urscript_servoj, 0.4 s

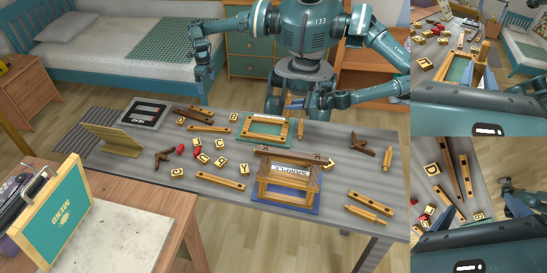R joints 26 79 -16 119 -93 104 -53, 351 -393 162, 0 0 -100, -100 8 0, 110. L joints 62 52 -86 116 -44 25 -74, 378 5 136, 2 -96 -29, -100 -2 1, 22. Torso joints 431. Base. Camera 1416 146 1001, -62 -35 -70, -38 92 -12
servoj([0.4620, 1.3830, -0.2792, 2.0759, -1.6254, 1.8200, -0.9275]) # right
rq_move(0) # right
servoj([1.0758, 0.9155, -1.4967, 2.0198, -0.7759, 0.4395, -1.2939]) # left
rq_move(205) # left
set_torso([0.431])
set_base([0.000, 0.000, 0.0000])

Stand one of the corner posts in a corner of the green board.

servoj([0.9869, 0.9092, -1.4571, 2.0116, -0.7571, 0.3986, -1.3700]) # left
rq_move(254) # left
